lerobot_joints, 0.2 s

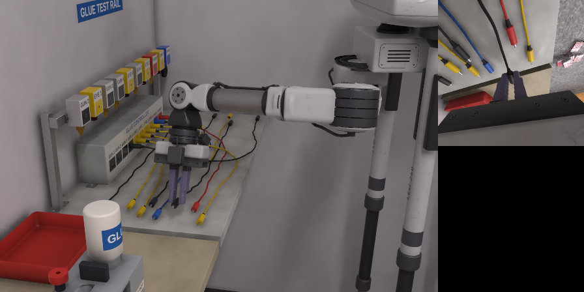R joints -79 104 90 112 -83 -90 -105, 686 252 56, 11 34 -94, -95 31 0, 12. Torso joints 574. Base. Camera 588 1285 573, 1 -93 -36, -100 0 -1
{"j1.pos": -79.4, "j2.pos": 103.7, "j3.pos": 90.0, "j4.pos": 111.9, "j5.pos": -82.7, "j6.pos": -90.3, "j7.pos": -104.7, "grip.pos": 11, "t1.pos": 573.6, "forward.pos": 0.0, "left.pos": 0.0, "turn_left.pos": 0.0}

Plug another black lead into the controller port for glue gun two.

{"j1.pos": -78.6, "j2.pos": 105.8, "j3.pos": 86.1, "j4.pos": 112.7, "j5.pos": -84.6, "j6.pos": -88.6, "j7.pos": -93.4, "grip.pos": 0, "t1.pos": 573.6, "forward.pos": 0.0, "left.pos": 0.0, "turn_left.pos": 0.0}
